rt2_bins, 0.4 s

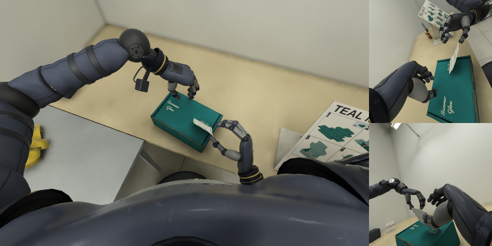R 269 -128 181, 72 69 -13, 58 -47 67, 35, tips 15 20 124, 21 70 126, 4 70 125, -13 70 122, -28 72 110. L 418 -43 171, -2 -7 -100, 9 99 -7, 24, tips 15 -27 124, 21 -67 126, 4 -66 125, -12 -67 122, -27 -70 109. Base. Head -7 65. Camera 110 -8 615, 42 -5 -91, -12 -99 0

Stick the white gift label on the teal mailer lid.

0 128 128 128 128 128 128 166 128 129 129 128 128 128 128 128 128 128 128 128 128 128 128 116 139 143 104 162 163 191 128 128 128 128 128 128 128 128 128 128 128 128 128 128 128 128 128 128 128 128
